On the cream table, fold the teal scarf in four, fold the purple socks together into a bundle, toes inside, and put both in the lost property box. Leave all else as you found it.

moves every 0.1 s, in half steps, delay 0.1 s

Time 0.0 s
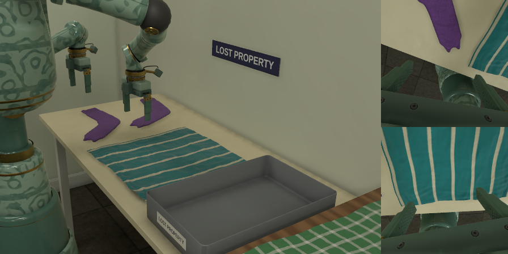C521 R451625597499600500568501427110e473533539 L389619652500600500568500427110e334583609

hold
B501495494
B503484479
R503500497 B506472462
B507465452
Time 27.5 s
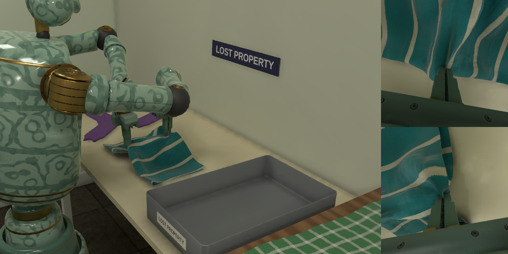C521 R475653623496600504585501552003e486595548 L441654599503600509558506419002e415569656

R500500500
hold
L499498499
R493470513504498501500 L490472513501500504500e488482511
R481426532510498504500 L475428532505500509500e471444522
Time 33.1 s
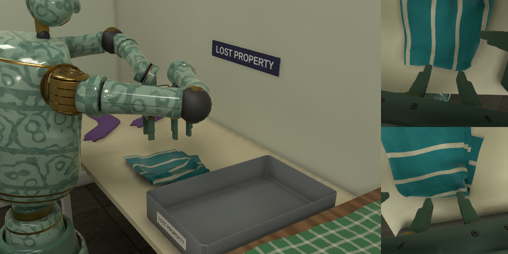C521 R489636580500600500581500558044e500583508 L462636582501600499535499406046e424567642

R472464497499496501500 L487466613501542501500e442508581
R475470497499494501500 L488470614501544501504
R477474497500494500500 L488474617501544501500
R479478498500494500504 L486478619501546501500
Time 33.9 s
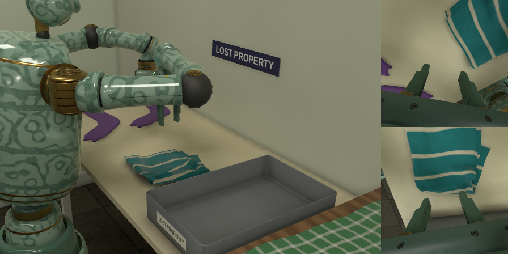C521 R479624579500600500577500564052e501574510 L457624631500600499470499405054e397570672

R487490498500494503500 L489492619503546500500
R489492500500494503503 L488494617501546499505e457528522
R492494500500494500500 L488496617500546500500e466528516
R492496500500494500500 L489498616501544501500e474522511
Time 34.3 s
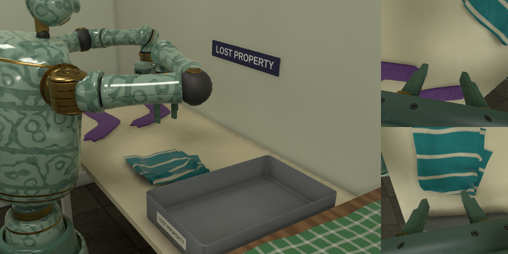C521 R477622579499600500574501567059e501572510 L455622656500600499439499421059e386575678

R494498500500496500500 L490498599503538500500
R497498500500496500500 L490500576503530500500
L495500544503516500500
hold
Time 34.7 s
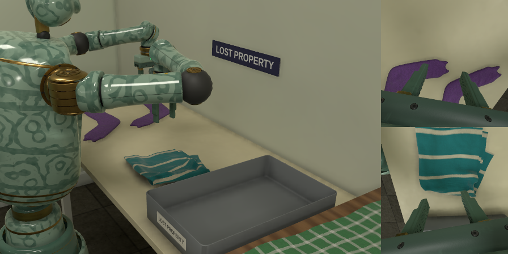C521 R476621579500600500571501570059e501572511 L453622678499600499419499441059e382579680

L500500500500500500500
L499500499500500500500
hold
hold
hold
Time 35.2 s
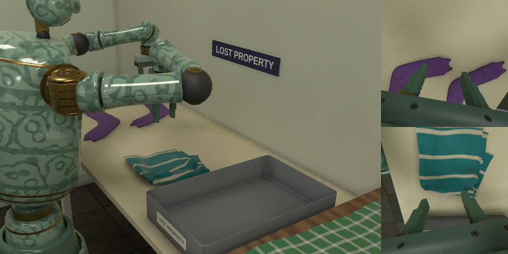C521 R476621579499600499571501570059e501572511 L453622680499600500418499443059e382579680

R497498497 L500498497
hold
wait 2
B500502500
B500508500
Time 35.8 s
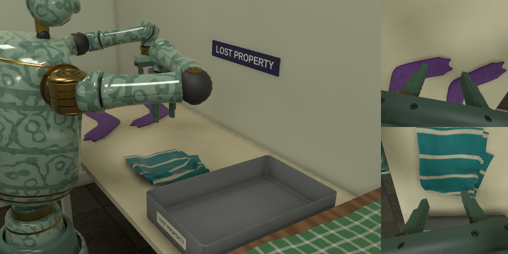C521 R476621579499600500571501570059e501572511 L453622680499600500418499443059e382579680

B501516500
B502525500
B502533500
B502540500
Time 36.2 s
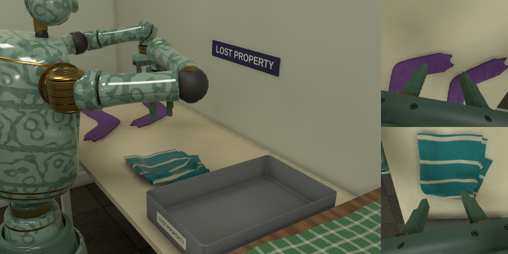C521 R472621584499600500571501570059e497572516 L450622685499600500418499443059e379579686

B502546500
B503552500
B503557500
B503560501
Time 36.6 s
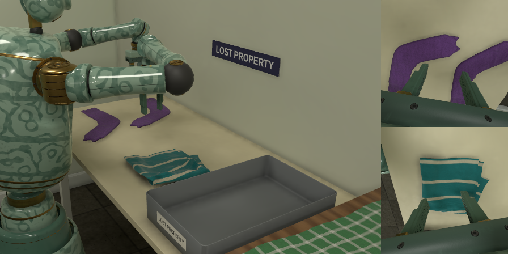C521 R462621601499600500571501570059e487572533 L440622702499600500418499443059e369579703

B503562501
B503562500
B503562500
B504561500
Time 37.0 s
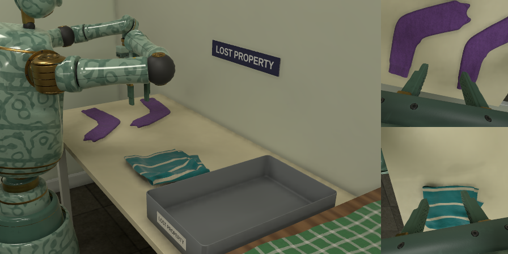C521 R448621624499600499571501570059e473572556 L426622725500600500418499443059e355579725

B504559500
B503554500
B502549500
B502543500
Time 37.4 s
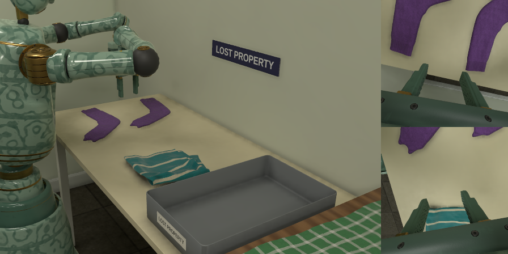C521 R435621646499600499571501570059e460572578 L413622747500600499418499443059e341579747

B502537500
B502529501
B501521501
B500512500
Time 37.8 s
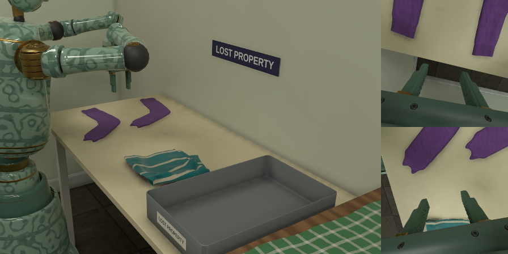C521 R426621660500600499571501571059e452572592 L404622761500600499418499443059e333579761

hold
hold
hold
hold
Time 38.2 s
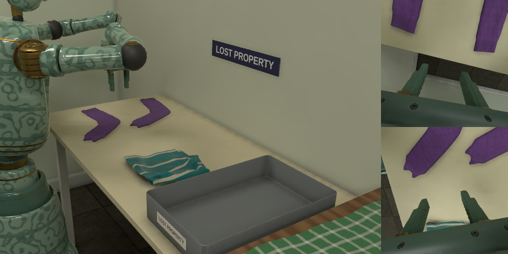C521 R425621663499600499571501571059e450572595 L402622763500600500418499443059e331579764

hold
hold
hold
R505514511500496500500 L517512503494482497500
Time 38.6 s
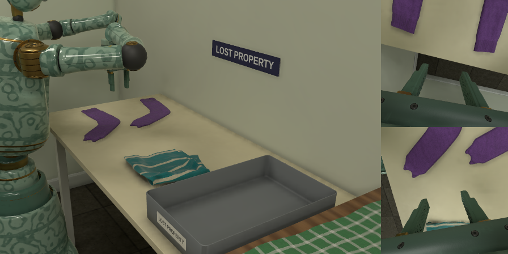C521 R425621663499600500571501571059e450572595 L402622764499600500418499443059e331579764

R509528524501492499503 L537528509490460493500
R516542534501490499500 L553544515486444488500
R520548541503488497500 L563550520485432484500
R519554543503486497500 L567552521488428481500
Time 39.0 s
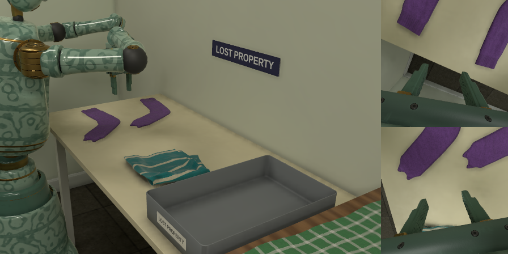C521 R427627667500600500567500574062e450577598 L409628765505600493435498424059e335582762

R519556543503486497500 L569554523491428479500
R520558544503486497500 L570556524493428476500
R522562546503486497503 L570560527496426476500
R520568544504486499500 L570568527499426476500
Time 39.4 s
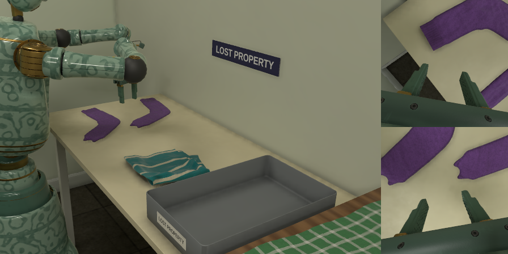C521 R432639677501600501559498580062e448587606 L424639770523597493483497402059e341589758

R519574543506486497500 L569574528502430476500
R516582534504490496500 L556580524503442480500
R512586527503492497500 L539584518505456485500
R505574514 L521572510504476490500
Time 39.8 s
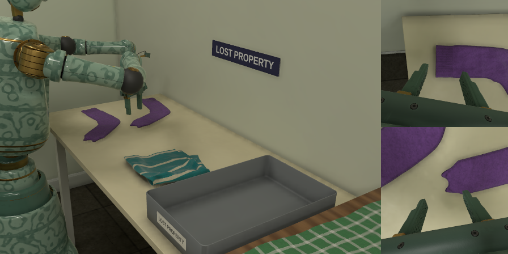C521 R436655686502600504552496586065e444599612 L438655776538592508532495405059e348597752

R501556504 L507556504
R501546499 L500546500501498499500
R499540499 L499542499
R499524499 L500524500
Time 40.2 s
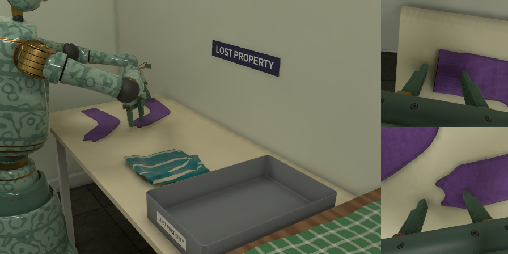C521 R437669688502600504550495587065e440607613 L441669777540591514542495409059e353603746

hold
hold
R504510510500500500479 L503510492499500501479
R510510519500500500460 L509510483497500500460
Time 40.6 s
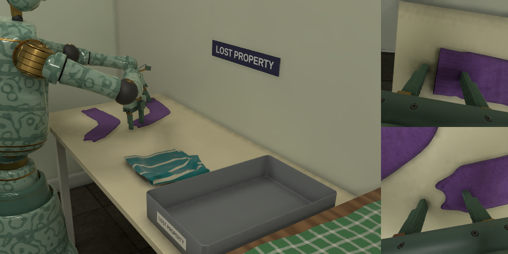C521 R437671688502600504550495587065e439609613 L441671777540590515542496409059e353604744

R514510526503500497460 L512510475
R515508524501500499468 L509510483499500501490
R514508523 L507510479500502500491
R512510519 L507510479500502500495
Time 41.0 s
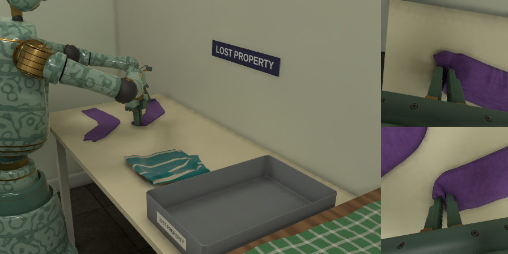C521 R439671692502600505549495587003e438608618 L443671774541590514542495409009e354604744

R508510511 L506510486500500503495
hold
hold
hold
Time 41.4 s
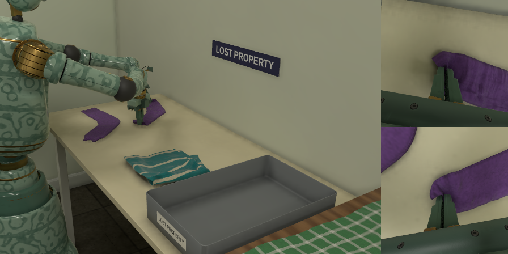C521 R440671695502600505550495587003e437608620 L444671771541590514542496409004e355604743

L499510499499500501490
hold
hold
R499484493 L492484491501498504500e488486517
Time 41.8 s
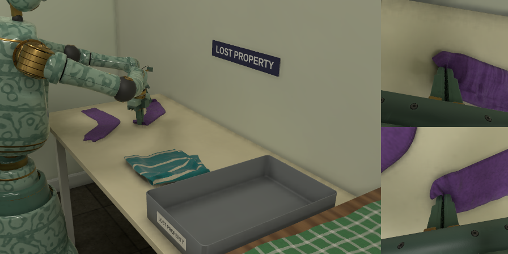C521 R440671695502600505550494587003e437608620 L444671771541590514542495409003e355604743

R495456483496496501500 L483456483501496507500e477474534
R489424472493492504500 L469422471500492511500e474464542
R482406459493490504500 L456406457497488517500e474454539
R478408449494488503500 L444408445494486523500e478450532
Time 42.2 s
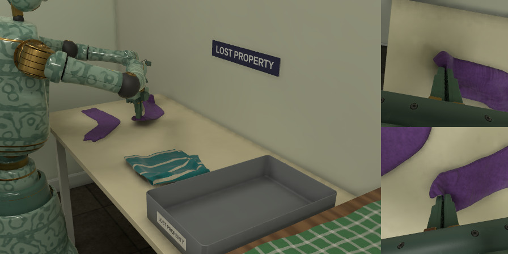C521 R439660691501600502546497589003e440603618 L440660766534593516546498411003e350600749

R479418440497484503500 L436420437490484524500e484450527
R479430429497480503500 L429432427485480528500
R476440420497478503500 L422442419481478529500
R470450417496480501500 L417452416480480528500
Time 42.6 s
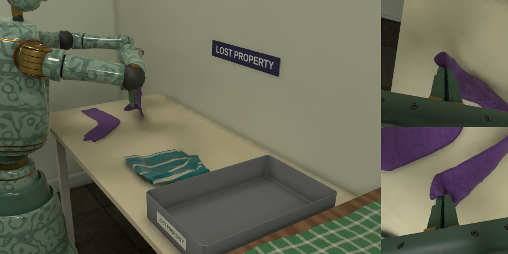C521 R434643677500600501535499594003e447593607 L426644752516598511558499418003e346590755

R460462421497482500500e511480439 L412466421481482527500
R443494435499488501500 L408496433487488518500
R429526452499494501500 L408526447493494510500
R421554470 L414554469
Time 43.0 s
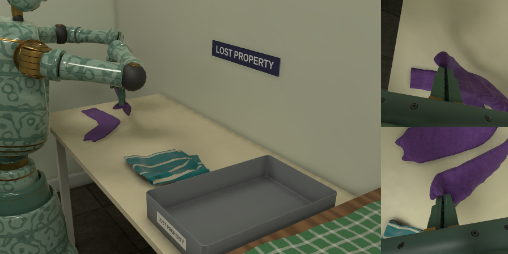C521 R425639662500600501525499597003e449589594 L408640736502600501566499425003e340583760

R425572483499498501500 L424572484
R434570486 L434570489
R442560486 L441562488
R446556488 L446556488
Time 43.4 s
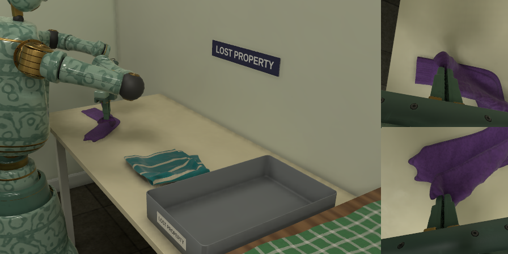C521 R410653658500600500524500597003e447598595 L392654733500600500566500425003e328590764

R449556488 L449556488501498501500
R456552489e480548505 L456552489
R463544488500500500530e480544500 L463546494500500500527
R476526481504500499500 L470526504497500497500
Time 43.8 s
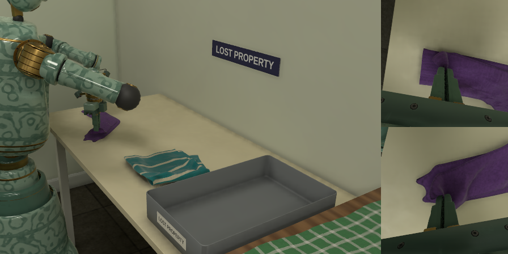C521 R399665656500600500524500597003e443608597 L382666730500600500567500426006e320596765

R488508473509500497540 L476508515494500494539
R492500469510500499533 L480500522493500493500
R492500469509498497526 L481500521492500494510
R495500477506498497500 L487500515
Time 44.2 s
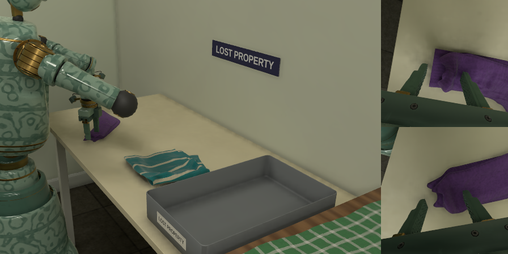C521 R397667650501600506524494597075e441612591 L377668734504600496567494426070e312598766

R496504487504500499500 L491504508497500497500
R499518493 L494518503
R499528496 L497528500
R499520499 L500520500
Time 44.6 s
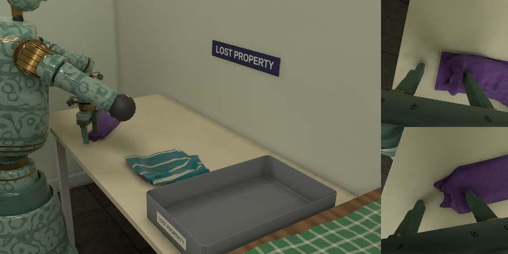C521 R396670647502600509524491597075e440614586 L375671735506600494566491426070e307598766

R500508500
hold
L500508500
hold
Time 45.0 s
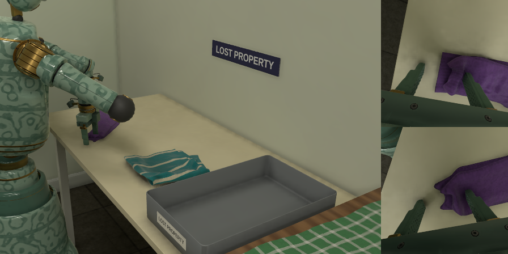C521 R396670647502600508524492597075e440615586 L375671735505600494567492426070e308599765

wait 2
R503508511503500500476 L509510492499500499476
R507510524503500500460 L514510483499500499460
R509510536504500499460 L523510475497500497460
R511508537504500499460 L522510479499500499463
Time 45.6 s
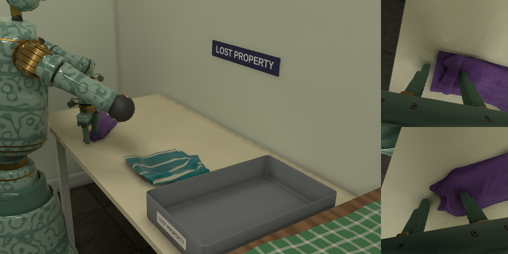C521 R396671649501600507524493597041e440615588 L376672734505600495567493426037e310599765

R508508534 L519510479
R507510524 L513510482
R505510517 L510510487
hold
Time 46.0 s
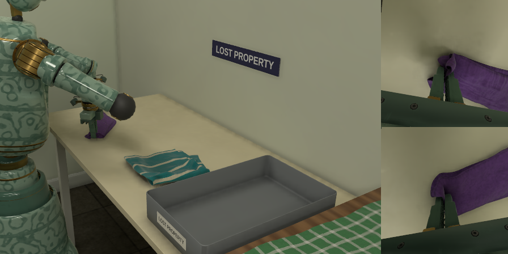C521 R398671656502600509523491597004e440615592 L381671729506600494567491426005e314601764

hold
hold
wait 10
R503480509507500502500 L499506499497500500500
R504450521516500502500 L500502497490500498500
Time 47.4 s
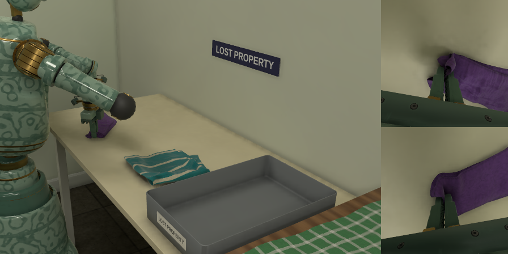C521 R398671657502600510524490597004e440615593 L381671729506600494566491426005e315601764

R503428547513498502500 L499498499480500494500
R503422569503490500500 L499494499472498488500
R504442591483476500500 L497492500465498481500
R502468600468462498500e482450645 L499494501462498478500
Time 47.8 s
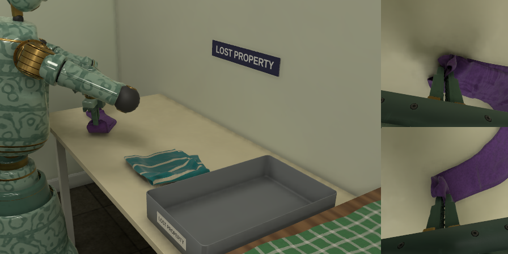C521 R399657666501599517521483596004e443608599 L381671729511598481566479428005e309601765

R494496597458452496500e456466653 L501496501468496481500
R486520586455450496500e434482644 L501496501478496485500
R486538566463462496500 L499498499486498491500
R489546546475480497500 L499498499493500496500
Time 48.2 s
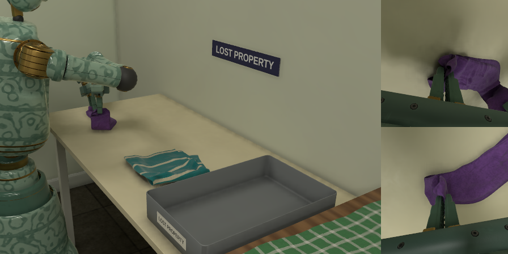C521 R398655686501599487489513599004e435600631 L381670729524589460563455437005e300602765

R494552528485492495500
R497550517492498497528
R497528514
R497504514
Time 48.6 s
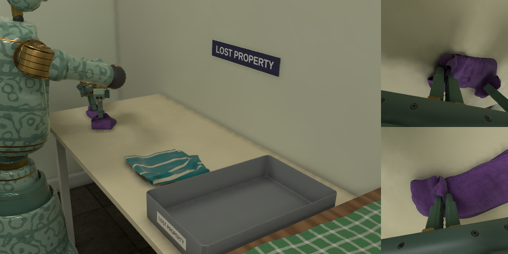C521 R396665694505596473481527594020e423604643 L381669729525587458562452438005e299602765

R497496508
hold
hold
hold
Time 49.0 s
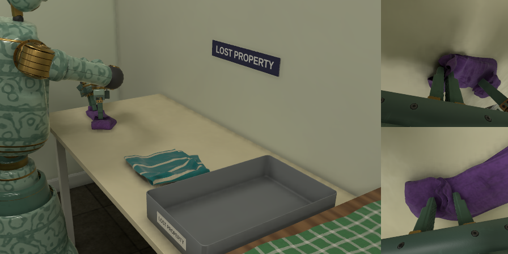C521 R396666696505596473481527594032e421604645 L381669729525587458562452438005e299602765

R500500500
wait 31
R500494500
R499468504506500500500
R497440506514502503500
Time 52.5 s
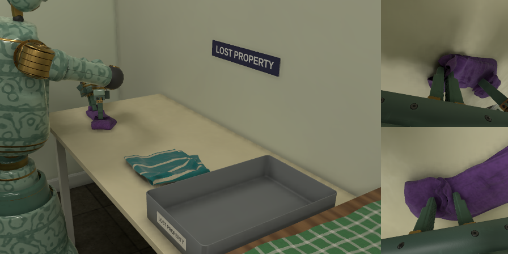C521 R396666696505596473481527594032e421604645 L381670729525587458562452438005e299602765

R499420487521510505500 L501492496
R502412462528520503500 L503482492501500501500
R507428429527534502500 L506470489506500503500
R515448403521546502500e571474398 L507460485507500504500
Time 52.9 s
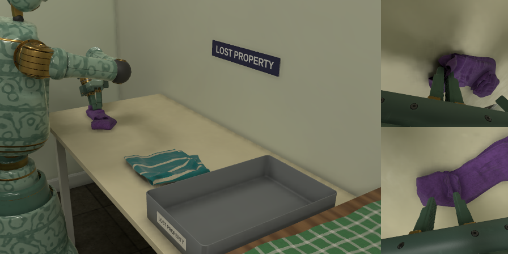C521 R396650694502599489488512599032e432595637 L382668728525587458562453438005e299601765

R529462392513552502500e563474389 L510456479510502504500
R544470393506554500512e553468385 L515454472513504507500
R563474401501550501500e540468381 L522454462521510510500
R578478408499546501523e529472377 L528452451529518513500
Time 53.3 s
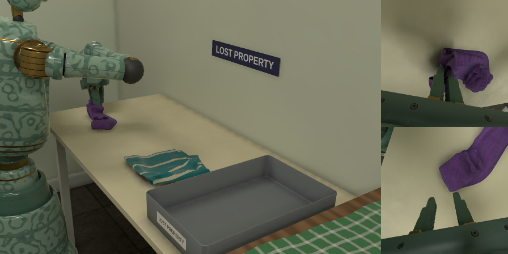C521 R402641672500600501524499597035e446589614 L384659724521591465563460434005e305598766

R589482414497546500500e518476377 L534456440538524516500
R592486417497546500503 L535462433542530518500
R591490415499546501500 L535476430542536518500
R586496414499548501500 L531492426542540518500
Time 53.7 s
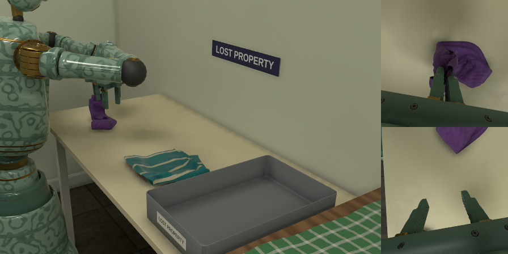C521 R420636654500600501555499583061e450584587 L391650712506599488553487416005e330591763

R579498415499548499500 L523514420542544515500
R568500423499542499500 L516530421539544512500
R541500453499526499500 L510540435534528509500
R514500483499510499500 L508546453528512506500
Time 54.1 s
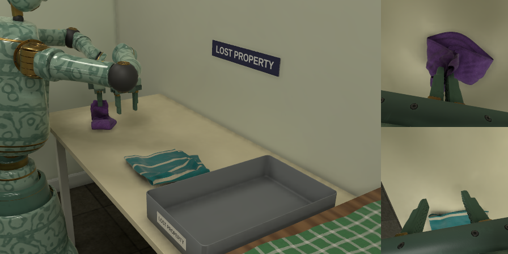C521 R437636636500600501580500560061e445582563 L396652695495598519524520405005e360585745

R501498499 L506550472521504505500
L502546482514502503529
L500524483507500502500e513520473
L500502483
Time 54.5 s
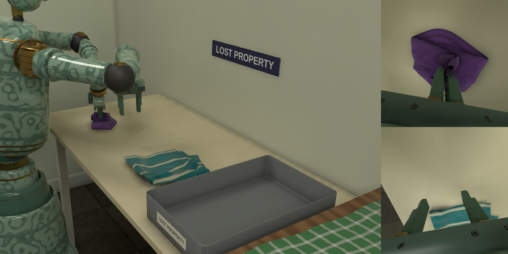C521 R439636634500600500583500556061e444581561 L397663688493593536518537409009e371588730

L502494490
hold
hold
hold
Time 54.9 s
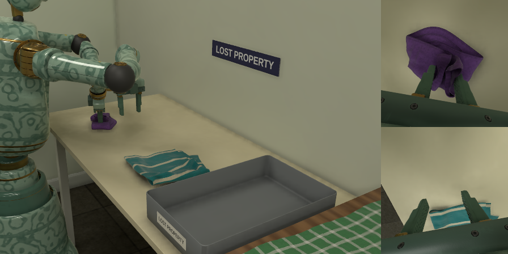C521 R439636634500600500583500556061e444581561 L398663686492593537518538409034e372589728

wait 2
L500494497
L502472490496500499500
L502446484489500497500
R496498504 L497422494479504495500
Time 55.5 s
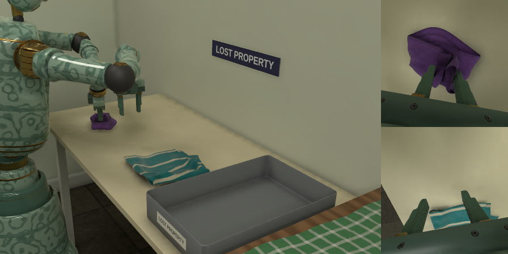C521 R439636634500600500583500556061e444581561 L398659685493594535519535408034e372587728

R490498513500502500508 L493412513473508495500e459464567
R478494526 L481428549472514497500e430488592
R468492539500504500509 L469452583476522498500e403508607
R464492546500504500500 L461470601480526500500e388518600
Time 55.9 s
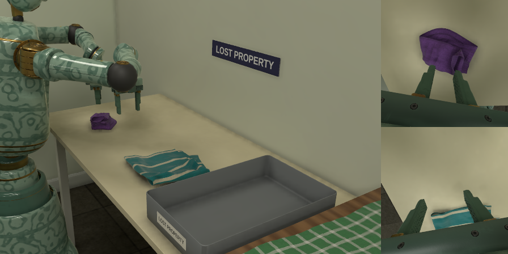C521 R436635638500600500583500555076e445581564 L396642691498599516512516402034e363580742

R459492547500504500508 L458478604483528500500e382520585
R457494550500506500500 L458480604486530503500e381518570
R455494554500506500508 L460482605489532503500
R451494561500508500500 L458478607491536503500
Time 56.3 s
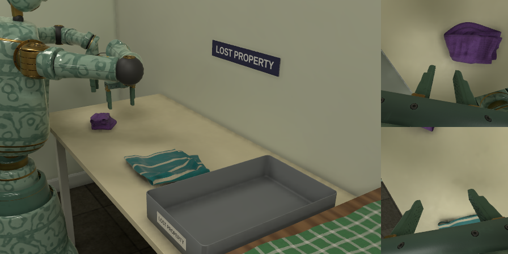C521 R427634649500600500586500552092e449580577 L387637713501600503490503401034e338584761

R442496570501510501508 L457474605496540501500
R435498579501516501500 L461472595499546501500
R429500585500522500507 L464472587501550501500
R428498589501528499500e477490620 L467474576501550501500
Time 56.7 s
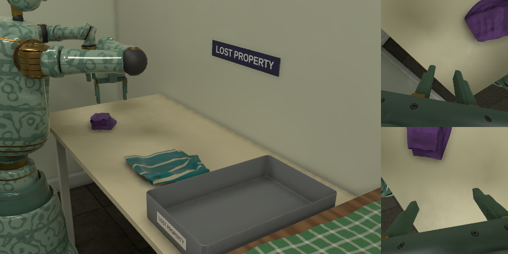C521 R414634664500600500590500543107e450577598 L379632735501600499459500409034e316584767

R428498586503530500504 L472478566501548501500
R438498574501526501500 L479482551501542501500
R454498556501520501500 L485486534503532500500
R475500529503512500500 L493492515503518500500
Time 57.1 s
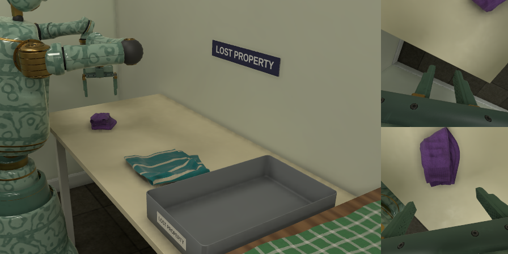C521 R400633682500600499597500524110e444574622 L374627748500600499431500427034e306583769

hold
L501498499500500500500
hold
R499502501
